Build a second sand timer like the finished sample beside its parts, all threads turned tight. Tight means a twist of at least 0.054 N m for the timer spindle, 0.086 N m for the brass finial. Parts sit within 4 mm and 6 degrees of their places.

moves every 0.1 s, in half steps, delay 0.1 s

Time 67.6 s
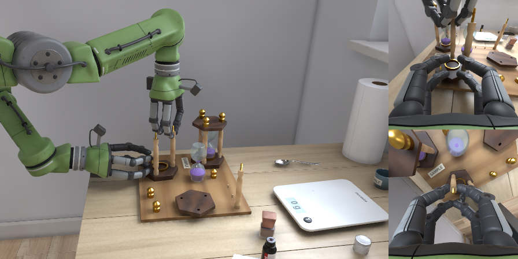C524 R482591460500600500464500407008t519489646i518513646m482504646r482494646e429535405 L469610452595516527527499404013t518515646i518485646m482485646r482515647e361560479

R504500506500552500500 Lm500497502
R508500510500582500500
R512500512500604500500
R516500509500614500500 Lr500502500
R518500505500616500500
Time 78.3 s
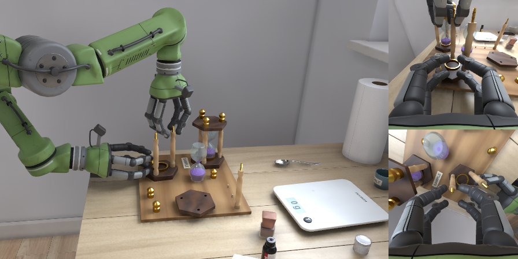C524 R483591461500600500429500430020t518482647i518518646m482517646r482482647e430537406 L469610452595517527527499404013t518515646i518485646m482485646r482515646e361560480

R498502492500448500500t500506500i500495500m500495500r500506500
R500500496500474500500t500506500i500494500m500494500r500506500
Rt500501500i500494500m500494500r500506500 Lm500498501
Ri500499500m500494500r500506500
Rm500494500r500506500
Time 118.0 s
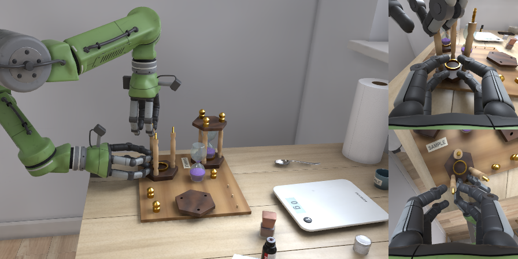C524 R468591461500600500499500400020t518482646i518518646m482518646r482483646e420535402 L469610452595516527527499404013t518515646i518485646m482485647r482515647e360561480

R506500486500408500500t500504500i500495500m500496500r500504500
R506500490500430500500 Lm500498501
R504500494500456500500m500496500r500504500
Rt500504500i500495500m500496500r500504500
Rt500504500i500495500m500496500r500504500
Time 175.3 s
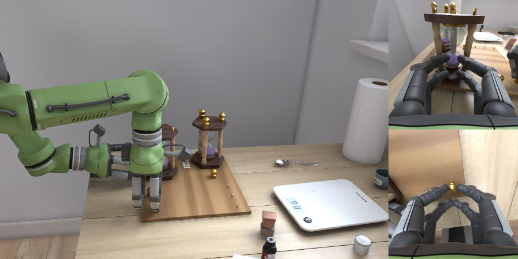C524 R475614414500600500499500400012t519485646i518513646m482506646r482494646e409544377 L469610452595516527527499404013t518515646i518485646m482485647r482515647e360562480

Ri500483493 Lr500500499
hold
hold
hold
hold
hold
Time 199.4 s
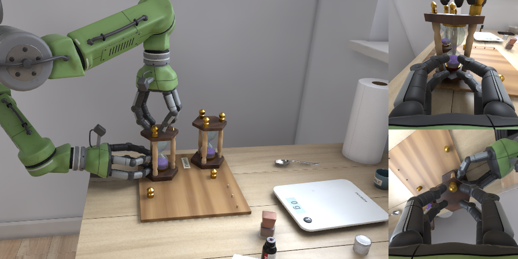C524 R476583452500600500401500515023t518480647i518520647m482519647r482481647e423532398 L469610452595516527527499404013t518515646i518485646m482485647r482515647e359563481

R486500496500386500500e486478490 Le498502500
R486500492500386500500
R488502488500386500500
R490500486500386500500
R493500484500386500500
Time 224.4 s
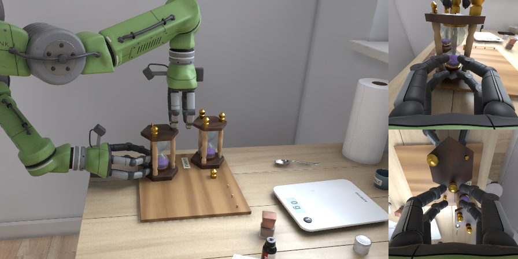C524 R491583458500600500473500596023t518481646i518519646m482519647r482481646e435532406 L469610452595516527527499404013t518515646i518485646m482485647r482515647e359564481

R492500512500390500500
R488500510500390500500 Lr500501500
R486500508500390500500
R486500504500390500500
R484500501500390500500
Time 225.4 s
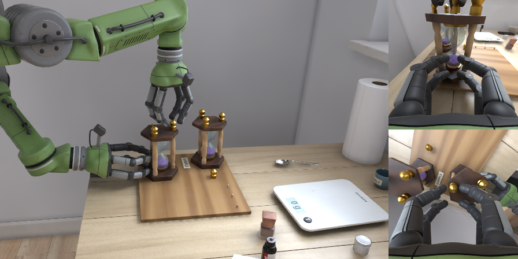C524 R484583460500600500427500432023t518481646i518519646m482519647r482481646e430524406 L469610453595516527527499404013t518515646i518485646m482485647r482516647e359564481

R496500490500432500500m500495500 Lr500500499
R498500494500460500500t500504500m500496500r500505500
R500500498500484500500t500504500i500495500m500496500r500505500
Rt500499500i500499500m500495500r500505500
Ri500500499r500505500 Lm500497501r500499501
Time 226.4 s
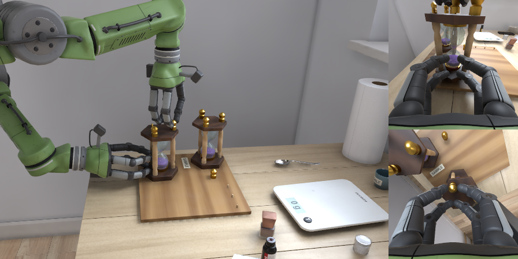C524 R483583458500600500462500407016t518484646i518515646m482507647r482493647e428523404 L469610452595516527527499404013t518515646i518485646m482485647r482515647e359564481

Rt500511496i500484494m500485492r500515492
Rt500511496i500484493r500515492
R502500502500512500500i500485494r500515493
R502500504500534500500m500486493
R506500508500562500500
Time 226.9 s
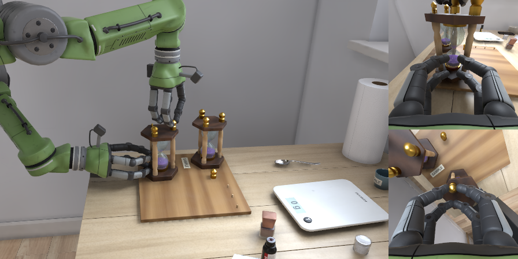C524 R483583459500600500452500412012t518486645i518513646m482506645r482495645e429523404 L469610452595516527527499404013t518515646i518485646m482485647r482515647e359564481

R510500510500588500500
R512500510500604500500
R514500508500608500500 Lr500501500
R518500505500610500500 Lm500498500
R518500501500610500500e514504508
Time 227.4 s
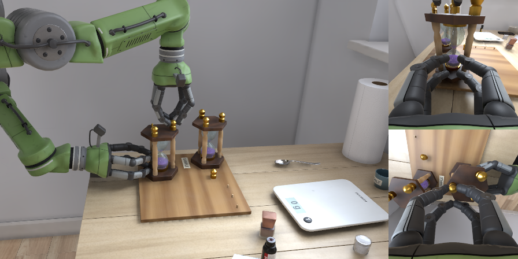C524 R485583461500600500403500475011t518486645i518513646m482506645r482495646e431526406 L469610452595516527527499404013t518515646i518485646m482485647r482515647e359564481

R518500497500610500500e512502504
R518500495500608500500
R516500491500608500500 Lm500499501
R514500488500610500500
R512500486500610500500
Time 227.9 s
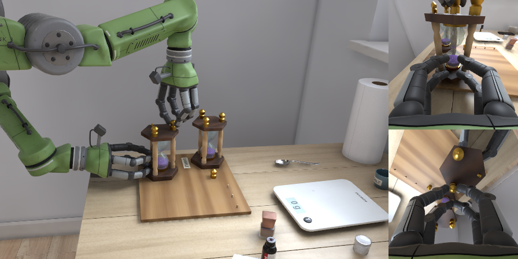C524 R490583460500600500436500577011t518486645i518514646m482506645r482495646e434529407 L469610453595516527527499404013t518515646i518485646m482485646r482515646e359564481

R509500484500608500500 Lm500499501
R505500484500608500500 Lr500501500
R501500482500610500500
R499500482500610500500
R495500484500610500500
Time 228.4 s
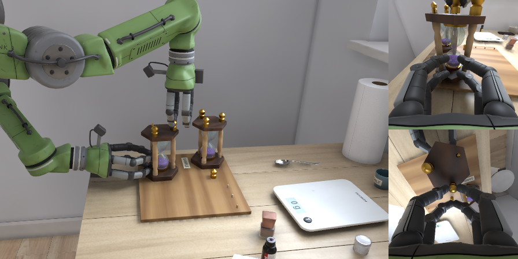C524 R491583456500600500522500598012t518486645i518513646m482506645r482495646e435533406 L469610453595516527527499404013t518515646i518485646m482485647r482515646e359564481

R492500486500608500500e490512492
R490500488500608500500
R490500490500594500500
R490500494500572500500r500514493 Lr500501501
R494500498500546502500t500504498i500493497m500493497r500507497
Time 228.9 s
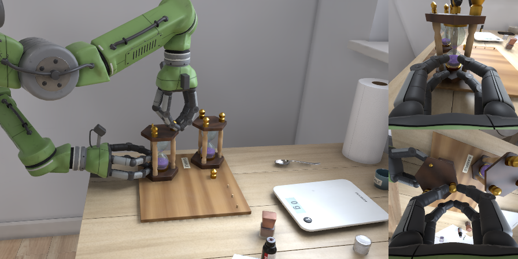C524 R488583453501600500591499540011t518486646i518513646m482506645r482495646e432538403 L469610452595516527527499404013t518515646i518485646m482485647r482515646e359564481

R498500500500522502500t500499500i500500501m500500501r500500501
Ri500501500m500501500r500499500
R500500498500502500500t500499500i500502500m500501500r500499500
Rt500498500i500502499m500502499r500498499
R500502500t500497500i500503500m500503500r500497500
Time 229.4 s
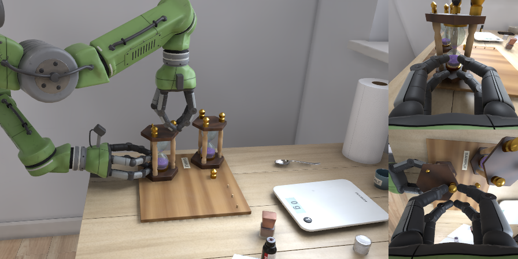C524 R488583452500600500597500525016t518483646i518515646m482508646r482493646e432539403 L469610452595516527527499404013t518515646i518485646m482485647r482515647e359564481

Rt500495500i500505500m500510500r500490500 Lr500500501
Rt500497500i500503500m500510500r500489500
Rt500500501i500502500m500508500r500491500
Rm500504501
Rm500502501 Lm500498500r500500499
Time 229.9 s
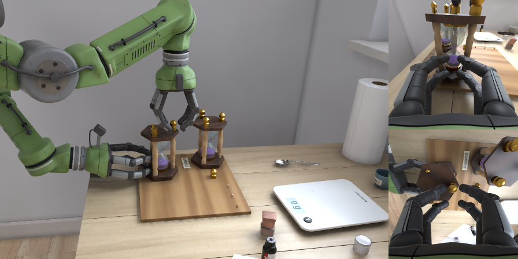C524 R488583453500600500597500525023t518480646i518519646m482518646r482482646e432539403 L469610452595516527527499404013t518515646i518485646m482485647r482515647e359564481

hold
R502500500500488500500
R506500500500466500500
R508500504500440500500 Lm500498501
R512500508500414500500
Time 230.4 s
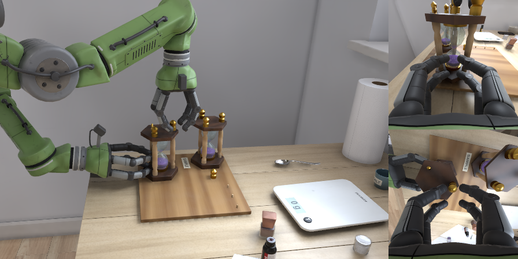C524 R488583453500600500591500541023t518481647i518519646m482519647r482481646e432538403 L469610452595516527527499404013t518515646i518485646m482485646r482515646e359564481

R512500512500396500500
R512500512500390500500
R508500514500390500500
R505500516500390500500 Lr500500501
R501500516500390500500
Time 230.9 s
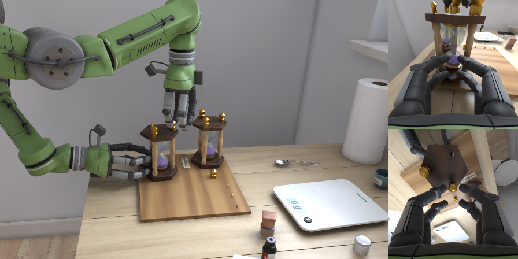C524 R491583456500600500517500598023t518481647i518519646m482519647r482481646e434534405 L469610452595517527527499404013t518515646i518485646m482485646r482515646e359564481

R499500516500390500500
R496500514502392500500e496478506 Le500500500
R492500512502392500500 Lm500499501
R488500510500390500500 Lr500501500
R486500508500390500500
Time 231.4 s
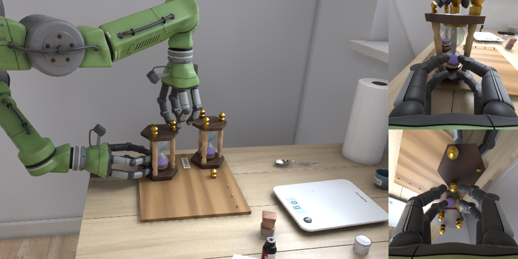C524 R490583460500600500425500566023t518481647i518519646m482519647r482481646e434528407 L469610452595516527527499404013t518515646i518485646m482485646r482515647e359564481

R484500507500390500500 Lm500499501
R484502503500390500500
R484500499500390500500
R486500494500390500500
R486500492500392500500
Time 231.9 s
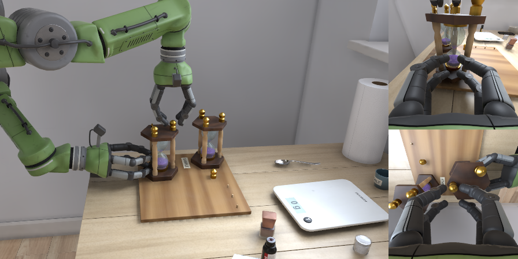C524 R485583461500600500405500470023t518481647i518519646m482519647r482481646e431526407 L469610453595516527527499404013t518515646i518485646m482485647r482515647e359564481

R488502490500392500500e488484488 Le500500500
R492500488500404500500t500506500i500496501m500495500r500504501
R494500490500426500500
R498500494500452500500t500506499i500496500m500494499r500504500
R500500496t500501500i500494500m500494500r500506500
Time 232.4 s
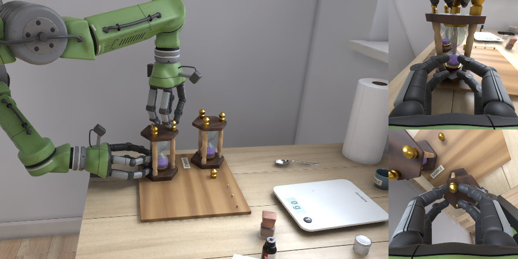C524 R482583459501600500458500409015t518485647i518517647m482515647r482483647e428523404 L469610453595516527527499404013t518515646i518485646m482485647r482515647e359564481

Ri500499500m500495500r500506500 Lm500498501
Rm500495500r500505500
Rm500495500r500506500
Rm500495500r500506500
Rm500495500r500506500
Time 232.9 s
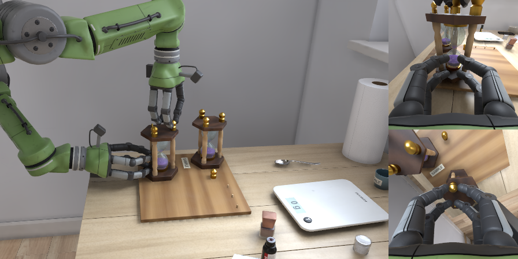C524 R482583458500600500463500407015t518485647i518516647m482508647r482491647e428523404 L469610452595516527527499404013t518515646i518485646m482485647r482515647e359564481

Rt500506498i500492497m500495497r500505497
Rt500510496i500486495m500490494r500510494
Rt500513494i500481492m500485491r500515491
R502500502500506500500 Lm500497501
R502500504500524500500m500486493
R504500506500550500500
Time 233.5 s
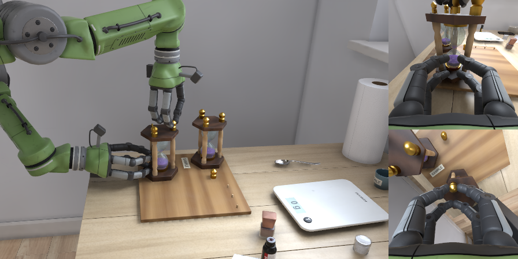C524 R482583459500600500459500409011t518487646i518514647m482505645r482494646e428523404 L469610452595516527527499404013t518515646i518485646m482485647r482515647e359564481

R508500510500578500500
R512500512500598500500
R516500509500608500500 Lr500500501
R518500505500610500500
R518500501500610500500
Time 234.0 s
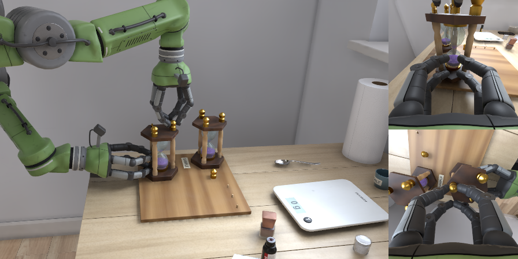C524 R485583461500600500405500468011t518487646i518514647m482505645r482494646e431525406 L469610452595516527527499404013t518515646i518485646m482485647r482515647e359564481

R518500497500610500500
R518500495500610500500e510506500
R516500491500608500500e508504498 Lr500500499
R514500488500608500500
R514500486500610500500 Lm500498501
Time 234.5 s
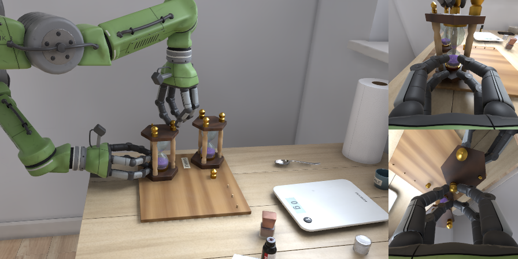C524 R489583460500600500423500563011t518487646i518514647m482505645r482494646e434527407 L469610452595516527527499404013t518515646i518485646m482485647r482515647e359564481

R509500484500610500500
R505500484500608500500 Lr500501500
R503500482500608500500
R499500482500610500500 Lr500501501
R495500484498610500500
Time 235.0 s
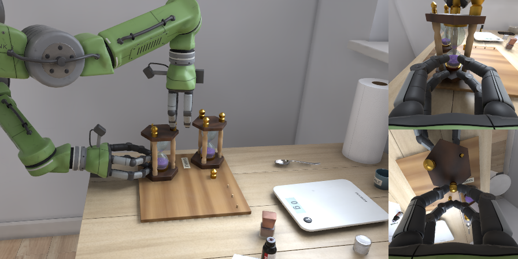C524 R491583456500600500513500599011t518487646i518514647m482505645r482494646e435533405 L469610453595516527527499404013t518515646i518485646m482485647r482515646e359564481

R491500484498610500500
R490500486500608500500
R490500490500600500500
R490500494500580500500
R492500496500556500500t500508497i500488496m500491496r500509496
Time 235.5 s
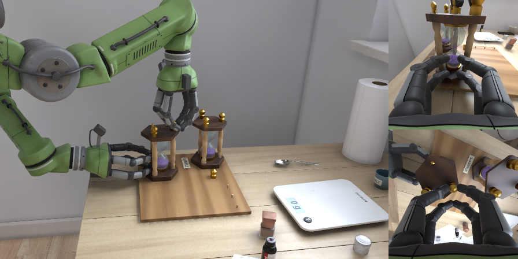C524 R488583452500600500589500545011t518487646i518514647m482505645r482494646e433538403 L469610452595516527527499404013t518515646i518485646m482485647r482515647e359564481

R496500498500530500500t500502499i500497499m500498499r500502499
R498500500500512502500t500499500i500501500m500501500r500499500
R500500500500504502500t500499500i500501500m500501500r500499500
Rt500498500i500502500m500502500r500498500
Rt500498500i500502500m500502500r500498500
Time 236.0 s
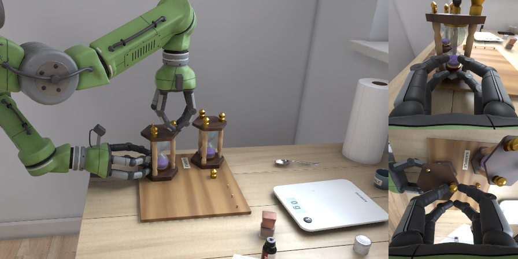C524 R488583452500600500597500525015t518485647i518516647m482507646r482492646e432540403 L469610452595516527527499404013t518515646i518485646m482485647r482515647e359564481

Rt500494500i500506500m500509500r500491500
Rt500496500i500504500m500510501r500490501
Rt500498500i500501500m500509501
hold
R502502500500494500500m500503500r500497500
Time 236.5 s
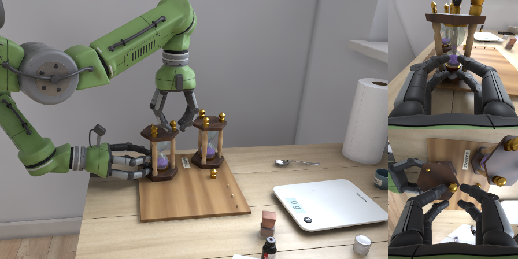C524 R488583452500600500597500526024t518480647i518520647m482517646r482483647e432540403 L469610452595516527527499404013t518515646i518485646m482485647r482515647e359564481

R504502502500474500500e502492500
R508500504500448500500
R512498506500420500500
R512500508500400500500
R512500512500392500500
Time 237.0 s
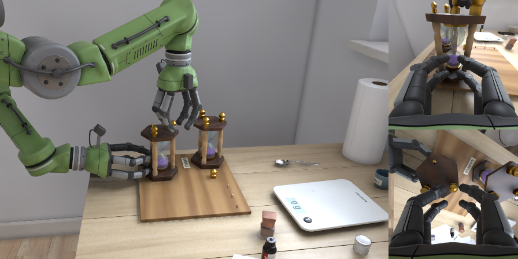C524 R489583453500600500575500566023t518480647i518519647m482519646r482480647e433537404 L469610452595516527527499404013t518515646i518485646m482485647r482515647e359564481

R508502514500392500500
R507500516502390500500e504476508 Le500502500
R503500518502390500500e502476508 Lm500498500
R499500516500390500500e500480508 Le500498498
R496500514500390500500e498482508 Le500500500
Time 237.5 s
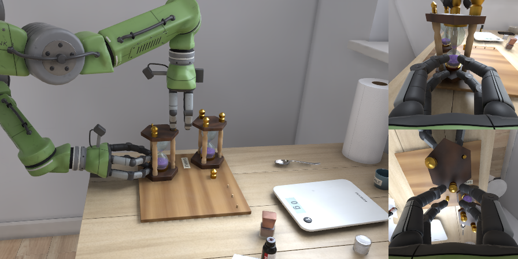C524 R491583457500600500483500599023t518480647i518519647m482519646r482480647e435532406 L469610452595516527527499404013t518515646i518485646m482485646r482515647e359564481

R492500512500390500500
R490500512500392500500 Lm500498501
R488500510500392500500
R486500506500390500500
R484500503500390500500
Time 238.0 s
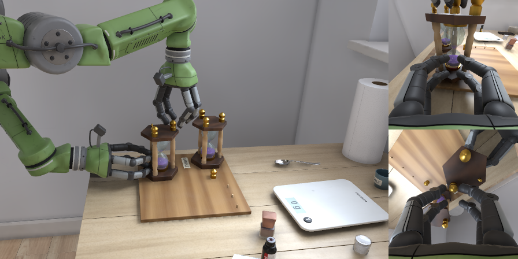C524 R488583461500600500407500537023t518480647i518519647m482519646r482480647e434528408 L469610452595516527527499404013t518515646i518485646m482485646r482515647e359564481

R484500499500390500500
R484500497502390500500
R486502494500390500500e488484490 Le498502500
R488502490500390500500
R490500488500398500500t501504500i500495500m500497500r500504500
